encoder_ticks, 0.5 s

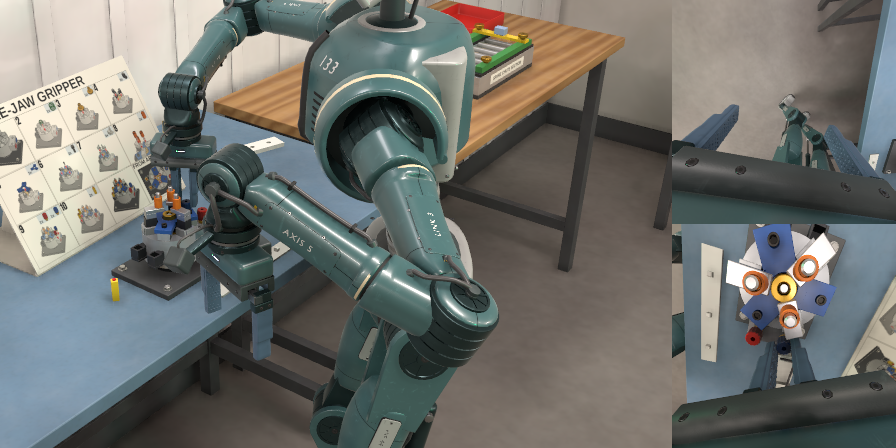R joints 85 46 -102 119 -101 78 -10, 376 -160 110, 0 0 -100, 100 -9 0, 18. L joints -44 66 65 135 91 -115 61, 231 420 238, -1 -1 -100, 58 -82 0, 110. Torso joints 480. Base. Camera 128 1432 945, -2 -87 -48, -100 0 3
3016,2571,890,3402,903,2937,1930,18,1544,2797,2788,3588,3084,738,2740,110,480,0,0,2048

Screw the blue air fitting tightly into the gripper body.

3020,2573,894,3405,908,2942,1929,14,1544,2798,2788,3587,3083,739,2740,110,480,0,0,2048
